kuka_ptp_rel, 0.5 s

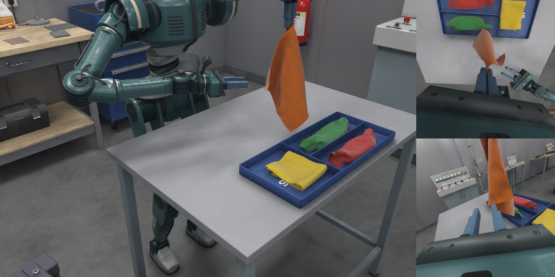R joints 46 55 -77 128 -23 -9 -99, 401 -11 210, 46 88 -9, 88 -47 -3, 26. L joints 136 17 -123 77 -44 87 35, 489 96 395, 1 -1 -100, -19 -98 1, 2. Torso joints 467. Base. Camera 1197 -885 665, -65 58 -49, 68 74 -2

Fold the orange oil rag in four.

L: GRIP(0.0)
